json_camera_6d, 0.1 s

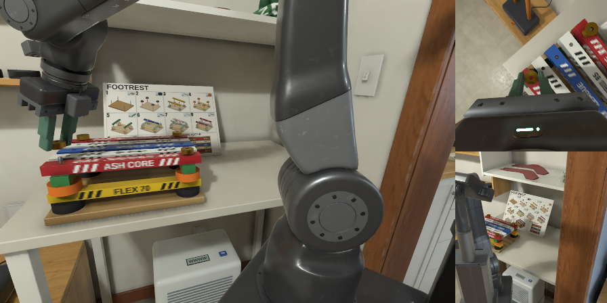R -335 -21 428, -42 83 38, 27 -28 92, 29. Base. Camera 286, 4 -95 -30
{"arm": {"position": [-0.335, -0.021, 0.428], "rotation": [-0.866, -0.488, 0.104, 0.269, -0.282, 0.921], "gripper": 0.029}, "base": [0.000, 0.000, 0.000]}

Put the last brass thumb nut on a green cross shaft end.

{"arm": {"position": [-0.328, -0.017, 0.421], "rotation": [-0.891, -0.453, 0.027, 0.176, -0.291, 0.941], "gripper": 0.000}, "base": [0.000, 0.000, 0.000]}
